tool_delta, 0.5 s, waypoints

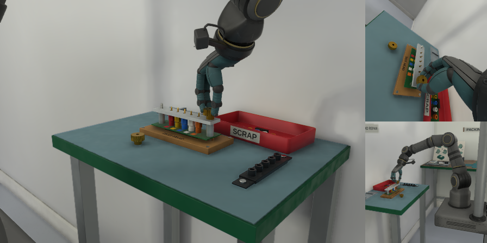R 51 132 562, 0 100 0, -35 0 94, 18, tips 12 23 104, 20 54 106, 5 54 105. Base. Camera 206, 0 27 96, 100 0 0

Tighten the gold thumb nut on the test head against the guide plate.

R501498500500501615485t502514496i499492497m500493497 B500500500
